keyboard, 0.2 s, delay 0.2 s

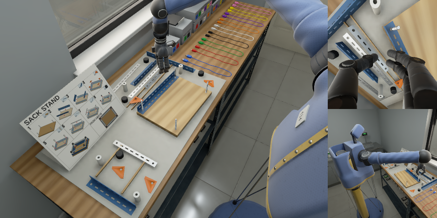R -32 879 1036, 0 100 -1, 33 -1 -94, 22, tips 0 -23 177, 15 22 178, -15 21 178. Base. Camera 987, -2 77 64, 100 2 0

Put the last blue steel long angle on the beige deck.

> d10 r1 w45 e14
